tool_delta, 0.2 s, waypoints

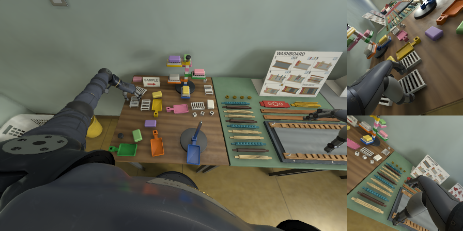R 498 368 167, 0 100 0, 6 0 100, 96, tips 15 -12 123, 21 106 124, 4 106 125, -13 107 122, -28 104 102. L -286 628 540, 0 100 0, -100 0 -2, 65, tips 15 -6 124, 24 -87 125, 7 -87 125, -10 -40 66, -21 -39 59. Base. Head 18 57. Camera 1468, 0 84 54, 100 0 0

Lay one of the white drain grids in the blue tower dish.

R500500500 L500500515500500500501t500500500i500500500m500500500r500500500l500500500 B500500500
